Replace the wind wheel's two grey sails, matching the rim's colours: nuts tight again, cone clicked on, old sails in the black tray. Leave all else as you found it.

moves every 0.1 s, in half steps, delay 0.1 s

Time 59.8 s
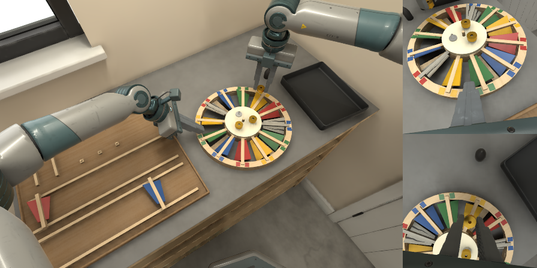C558 R546648387500600500589500455025e619579342 L495661353560579514523500403000e408580277

R557500552500630500500
R557506552500628500500
R549528544502612499500
R538554534502590499500
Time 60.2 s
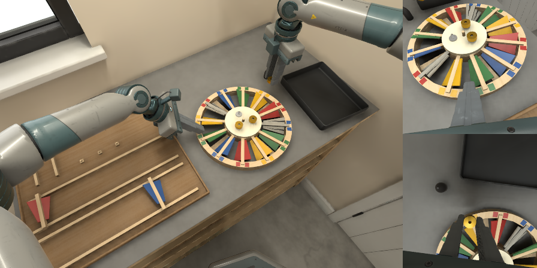C558 R557649398500600499521499402025e621580341 L495661353560579514523500403000e408580277

R524574520502554499500
R512578508
R503572501
R499558498
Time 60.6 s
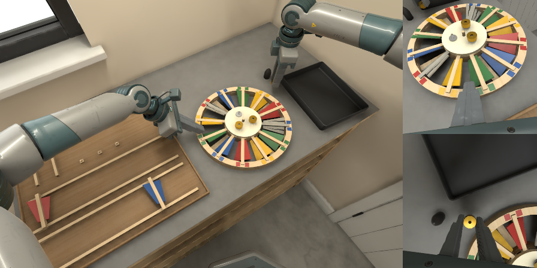C558 R561662401500600500490500401025e622587342 L495661353560579514523500403000e408580277

R499534498
hold
hold
R499502498500502500512
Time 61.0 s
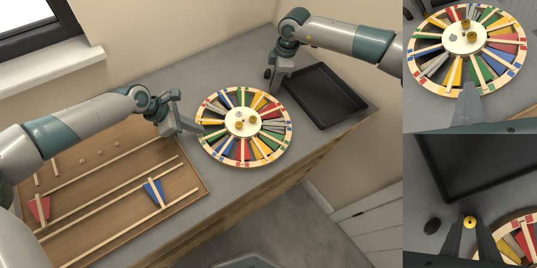C558 R561668401500600500490500401025e622590342 L495661353560579514523500403000e408580277

hold
hold
hold
R499492498
R501474497e496484502
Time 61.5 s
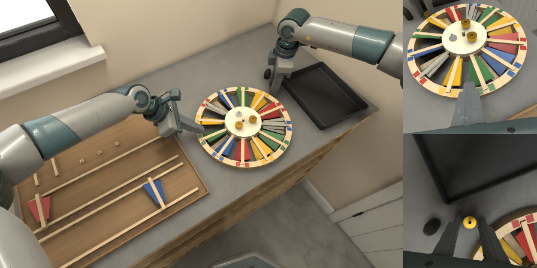C558 R561668401500600500489500401037e621590342 L495661353560579514523500403000e408580277

R499452498e497472499
R499434498501504502500e498466501
R494426492500514500500e496464500
R480432474500544500500e496466500
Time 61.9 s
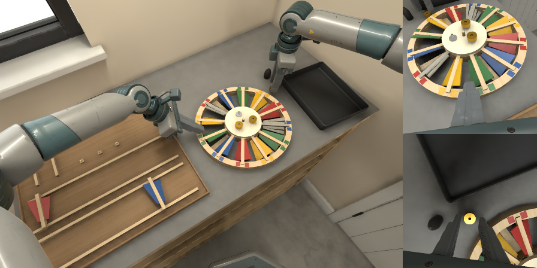C558 R561662401500600501488501401037e622586342 L495661353560579514523500403000e408580277

R464446452500576500500e496470500
R454468439498600501500e492478501
R451484436498608501497
R451496436498610501500
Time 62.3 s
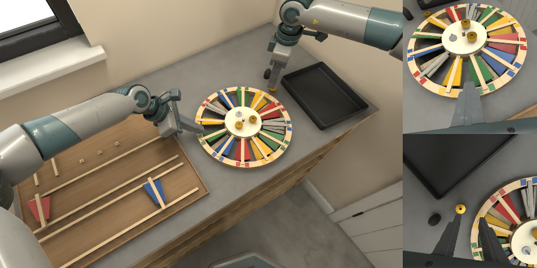C558 R555651393500600501445500417035e622579341 L495661353560579514523500403000e408580277

R450500434500610500500
R450498434500612500500
R450498434500612500500
R449498437498612501500
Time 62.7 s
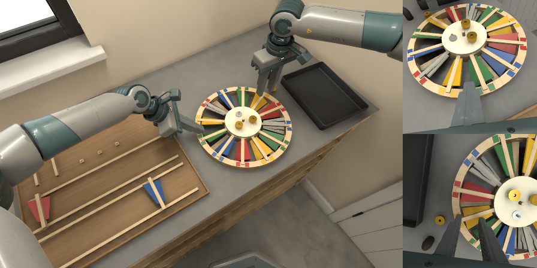C558 R547651383500600501408501461034e621578341 L495661353560579514523500403000e408580277

R449500437498610501500
R451500436499610503500e471486504
R450498434500612500500
R450498434500614500500
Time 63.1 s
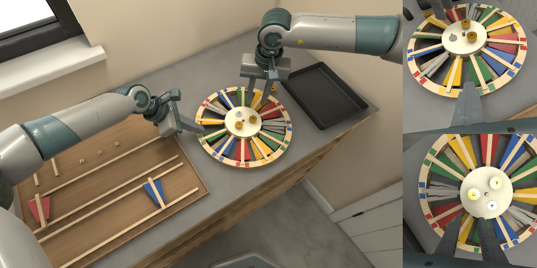C558 R538651372500600500404500527034e617576342 L495661353560579514523500403000e408580277

R448498435500614500500
R451500436498608501500
R459500446498594501500
R469498459498572501500
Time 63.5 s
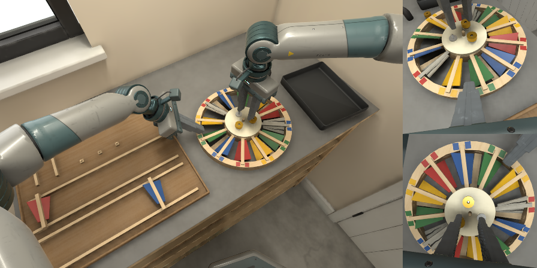C558 R529651361500600501443500582034e612573342 L495661353560579514523500403000e408580277

R482498473500548500500
R492498486
hold
hold
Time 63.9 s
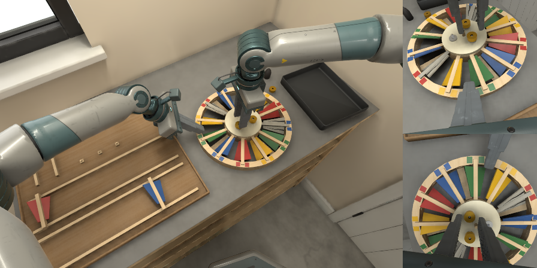C558 R525651355500600500474500597034e608572342 L495661353560579514523500403000e408580277

hold
R500514500
R500530500
R499536498
R501532497
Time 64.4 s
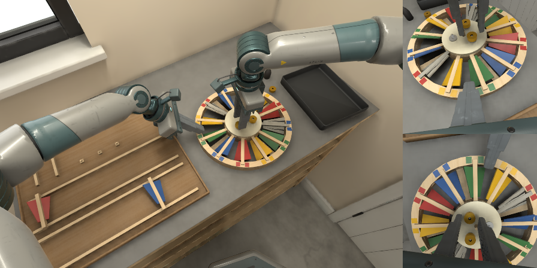C558 R525653355500600500475500597034e608573343 L495661353560579514523500403000e408580277

hold
R502508499501500502467
hold
hold
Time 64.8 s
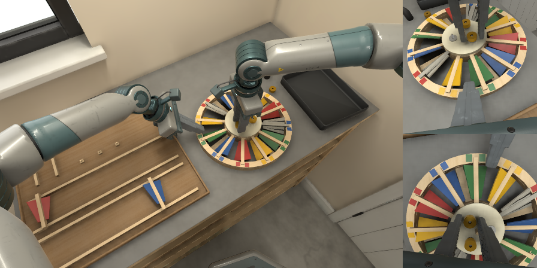C558 R525658355500600500475500597025e608576343 L495661353560579514523500403000e408580277

R502500499500500500500
R500500500500492500500
R500500500500454500500
R500500500500408500500
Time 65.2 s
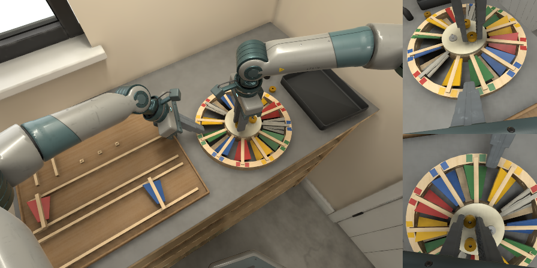C558 R525658355500600500472500596024e608576343 L495661353560579514523500403000e408580277

R500500500500374500500e498506501
R500500500500362500500
R500500500500358500500
R500500500500358500500
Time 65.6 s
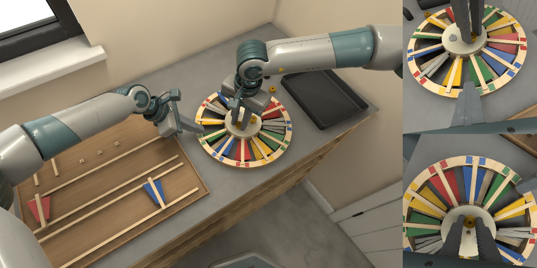C558 R525658355500600500415500553024e608577343 L495661353560579514523500403000e408580277

R500500500502358499500
R500500500502360499500
R500500500500360500500e498506501
R500500500500360500500
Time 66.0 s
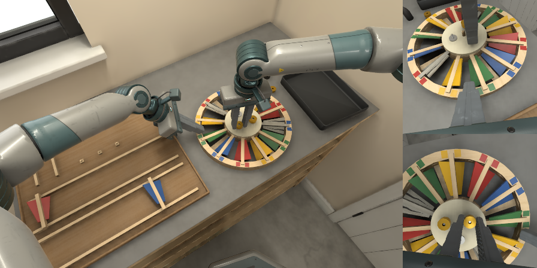C558 R525658355500600500408500461024e608579343 L495661353560579514523500403000e408580277

R500500500500358500500
R500500500501358502500
R500500500501360502500
R500500500500360500500
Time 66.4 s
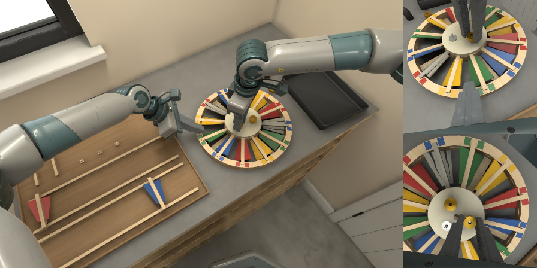C558 R525657355500600500460500408024e608580343 L495661353560579514523500403000e408580277

R500500500500360500500e494504501
R500500500500360500500
R500500500500360500500
R500500500500360500500
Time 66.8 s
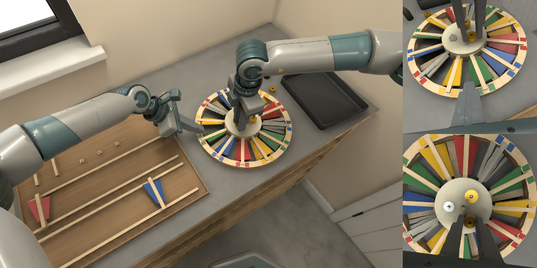C558 R525657355500600500552500415024e608581343 L495661353560579514523500403000e408580277

R499500498500358500500
R499500498500358500500e498508501
R499500498500360500500
R499500498500368500500
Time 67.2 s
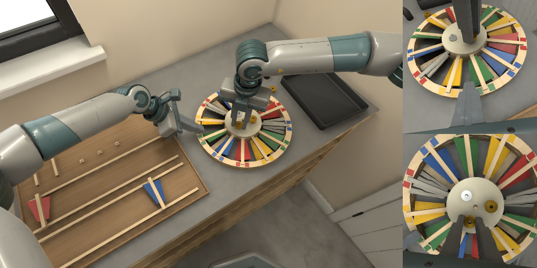C558 R525657355500600500597500474024e609582343 L495661353560579514523500403000e408580277

R499500498500408500500
R499500498500452500500
hold
hold
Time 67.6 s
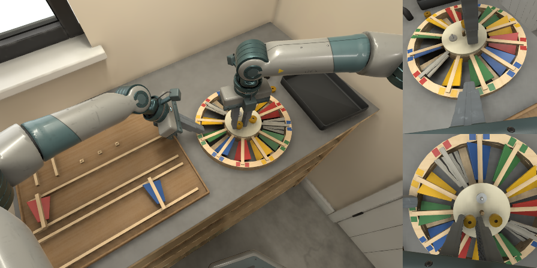C558 R525657355500600500597500525024e609583343 L495661353560579514523500403000e408580277

hold
R500500500500500500510
R500500500500500500508
R502498499
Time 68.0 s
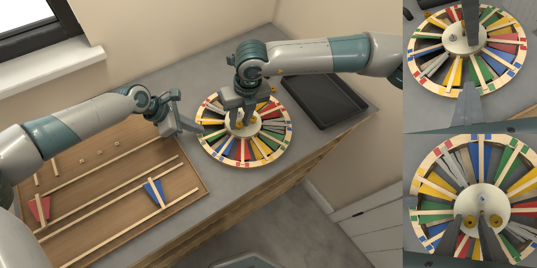C558 R525658355500600500597500525034e609583343 L495661353560579514523500403000e408580277

R501492497
R501486497500508500500
R502486499500548500500e502488499
R502492499500594500500e496490500
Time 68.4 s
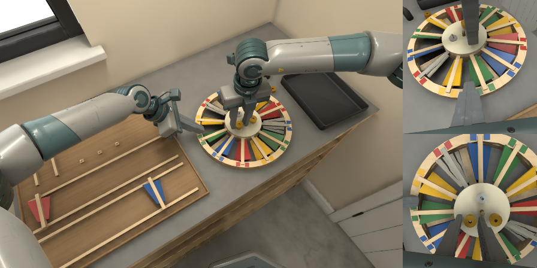C558 R525656355500600500597500522032e609582343 L495661353560579514523500403000e408580277

R502498499500626500500e496492500
R499500498501636502500
R500498500501640502500
R502498499500640500500
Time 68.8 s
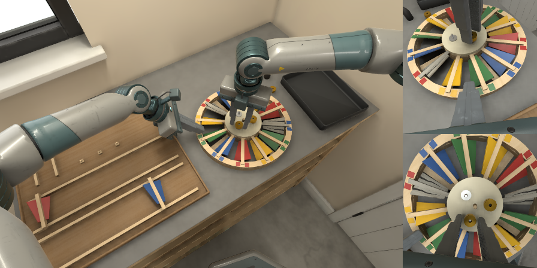C558 R525656355500600500581500442032e609580343 L495661353560579514523500403000e408580277

R502498499500640500500
R502498499500640500500e496492500
R501498497500640500500
R501498497500640500500
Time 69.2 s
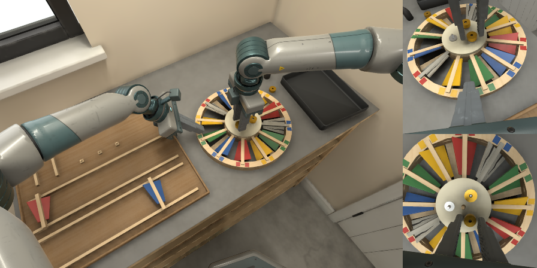C558 R525656355500600500509500400032e608579343 L495661353560579514523500403000e408580277

R499500498501640502500
R500500500501640502500e496492500
R500500500500640500500
R502498499500640500500
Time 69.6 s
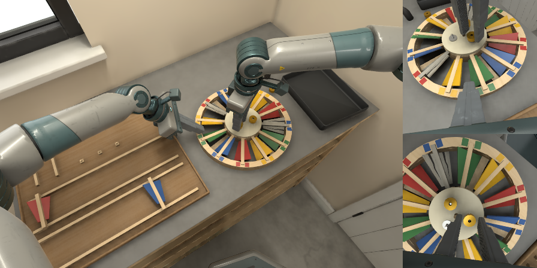C558 R525656355500600500439500421032e608578343 L495661353560579514523500403000e408580277

R502498499500640500500
R502498499500640500500
R500498500500640500500
R499500498500642500500e497490499
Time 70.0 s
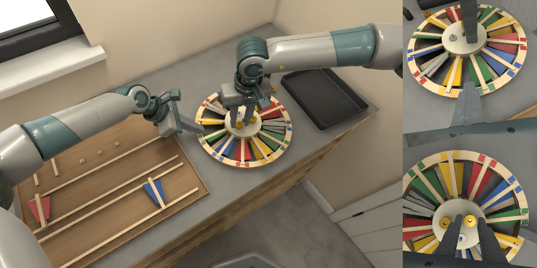C558 R525656355500600500400500494032e608576343 L495661353560579514523500403000e408580277

R499500498500642500500
R501500497500640500500
R502498499500640500500
R502498499500632500500
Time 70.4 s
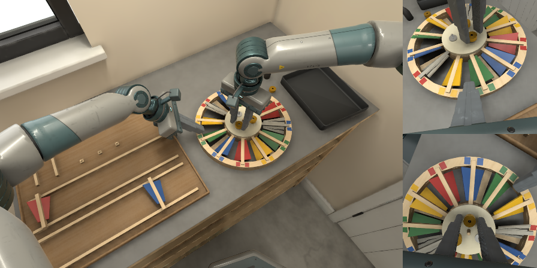C558 R525656355500600500438500579032e608574343 L495661353560579514523500403000e408580277

R502506499500592500500
R502512499500548500500
hold
R500504500500502500468
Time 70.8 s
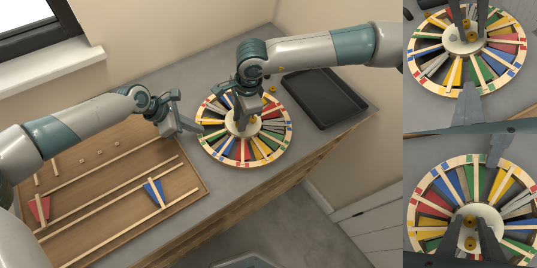C558 R525657355500600500475500597032e608574343 L495661353560579514523500403000e408580277

R500500500
hold
hold
hold
hold
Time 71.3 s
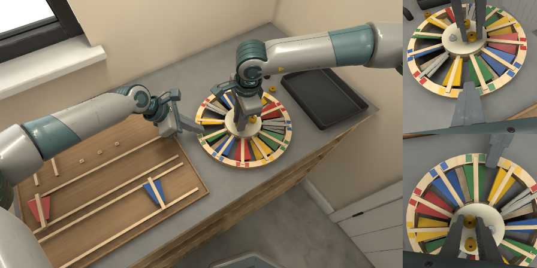C558 R525658355500600500475500597025e608575343 L494661353560579514523500403000e408580277

R502498499500492500500
R502498499500452500500e500500500
R502498499500408500500
R502498499500376500500
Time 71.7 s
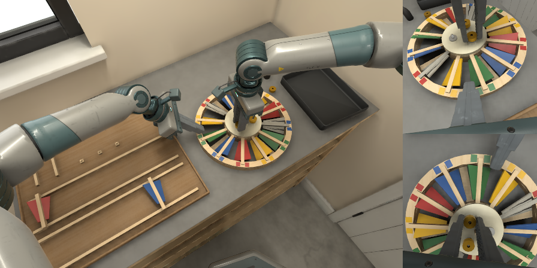C558 R525658355500600500460500592024e608575343 L494661353560579514523500403000e408580277

R502498499500364500500
R500498500500360500500
R500498500500360500500e498508501
R500498500500360500500
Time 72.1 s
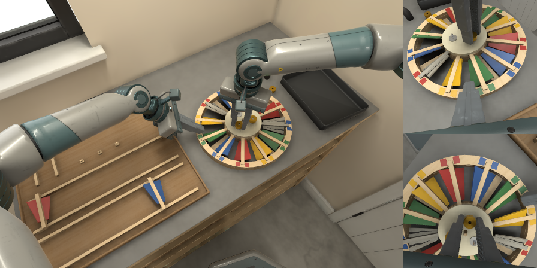C558 R525658355500600500403500523024e608577343 L494661353560579514523500403000e408580277

R500498500501360502500
R500498500501358502500
R500498500501358502500
R500498500501360502500e498506501
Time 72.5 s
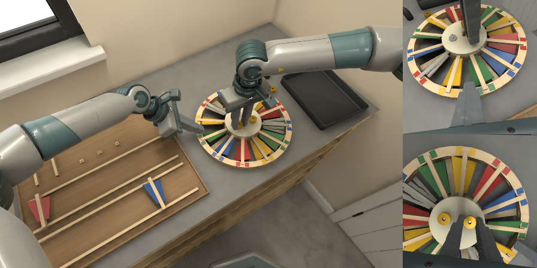C558 R525657355500600500413500450024e608578343 L494661353560579514523500403000e408580277

R500498500500360500500
R500498500500360500500
R499498498500360500500
R499498498500360500500
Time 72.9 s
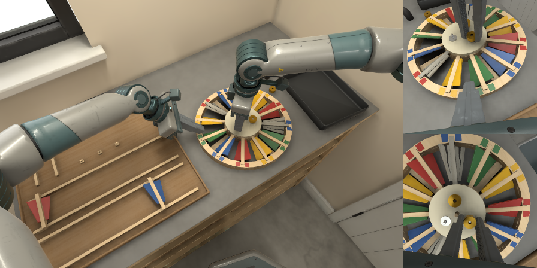C558 R525657355500600500481500402024e608579343 L494661353560579514523500403000e408580277

R499498498500360500500
R499498498500360500500e498508501
R499498498500360500500
R499498498500358500500
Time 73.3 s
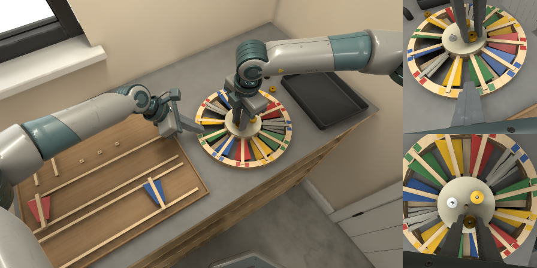C558 R525657355500600500569500428024e608581343 L494661353560579514523500403000e408580277

R499498498500358500500e500504500
R499498498500360500500
R499498498500368500500
R499498498500408500500
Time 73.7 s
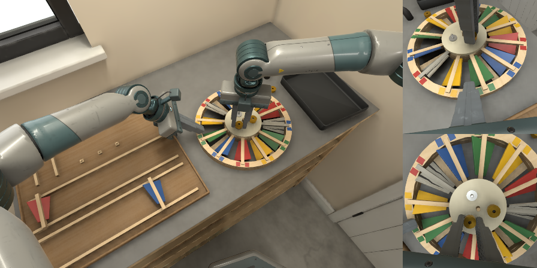C558 R525657355500600500600500494024e609581343 L494661353560579514523500403000e408580277

R501498497500452500500
hold
hold
hold
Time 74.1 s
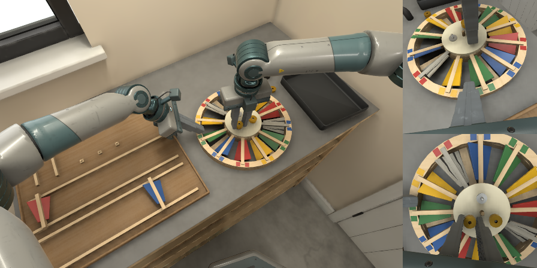C558 R525657355500600500597500525024e609582343 L494661353560579514523500403000e408580277

R501498497500500500510
R499498498500500500508
hold
R500500500
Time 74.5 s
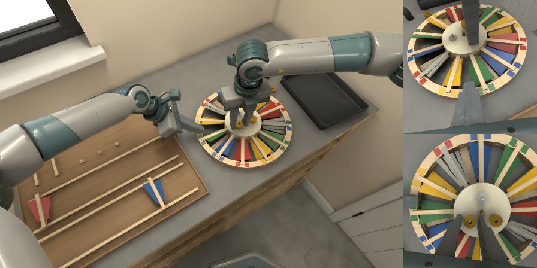C558 R525657355500600500597500525032e609582343 L494661353560579514523500403000e408580277

R502498499
R502494499
R502488499500508500500
R502488499500548500500
R502492499500592500500
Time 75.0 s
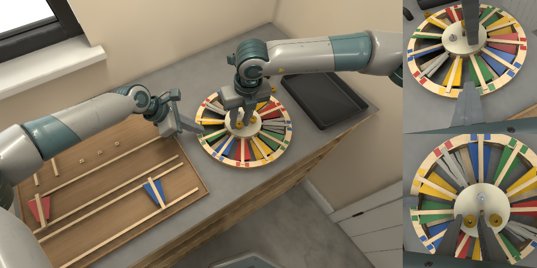C558 R525657355500600500597500524032e609581343 L494661353560579514523500403000e408580277

R502496499500626500500e496492500
R499498498500636500500
R499498498500640500500
R501500497498640501500
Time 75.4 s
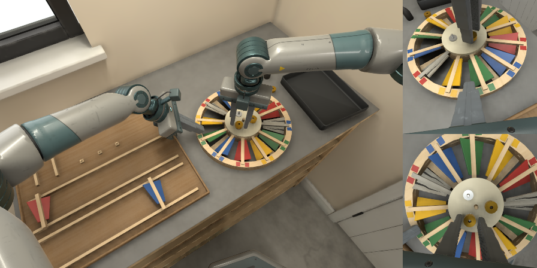C558 R525656355500600500592500460032e609580343 L494661353560579514523500403000e408580277

R502500499501640502500e500496500
R502500499501640502500
R500498500500640500500
R499500498498640501500e496494500
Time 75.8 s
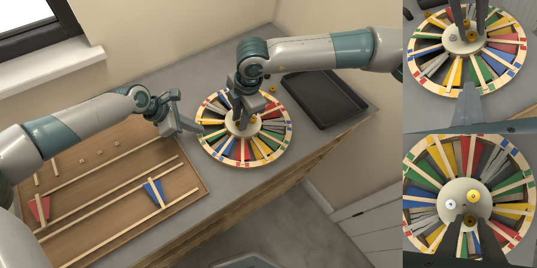C558 R525656355500600500530500405032e609579343 L494661353560579514523500403000e408580277

R500498500500640500500
R502498499500640500500
R502498499500640500500
R501498497500640500500e497490499
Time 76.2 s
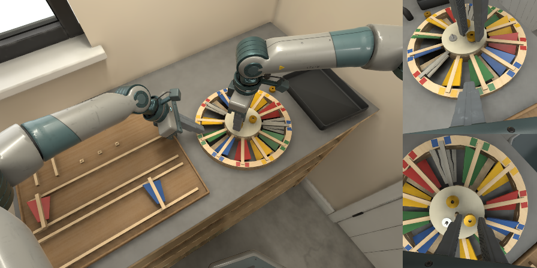C558 R525656355500600500448500415032e608577343 L494661353560579514523500403000e408580277

R501498497500640500500
R499498498500640500500
R502500499500640500500
R500500500500640500500
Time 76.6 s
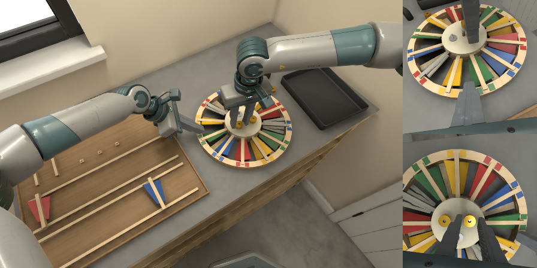C558 R525656355500600500400500494032e608575343 L494661353560579514523500403000e408580277

R502498499500640500500e497488499
R502498499500642500500
R502498499500642500500
R501502497500632500500
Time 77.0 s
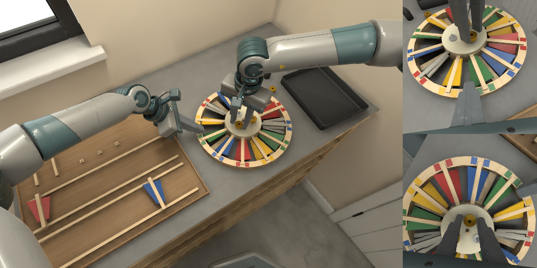C558 R525656355500600500423500564032e608573343 L494661353560579514523500403000e408580277

R499506498500592500500
R499510498
R502508499500514500500
R502504499500502500468
